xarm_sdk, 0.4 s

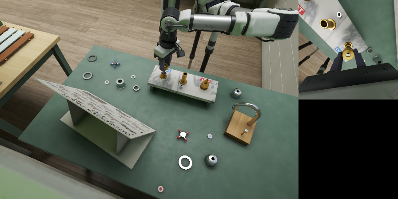R 494 -226 154, 1 -1 -100, 67 -74 1, 34. Base. Camera 1040 -330 719, -54 3 -84, 6 100 0
arm.set_servo_cartesian([494.3, -225.7, 154.1, 179.3, 0.0, 42.3])
arm.set_gripper_position(264)
base.move(0.0, 0.0, 0.0)

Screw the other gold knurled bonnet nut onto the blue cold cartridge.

arm.set_servo_cartesian([493.5, -227.0, 144.3, 179.3, 0.0, 42.3])
arm.set_gripper_position(0)
base.move(-0.1, -0.2, 0.0)
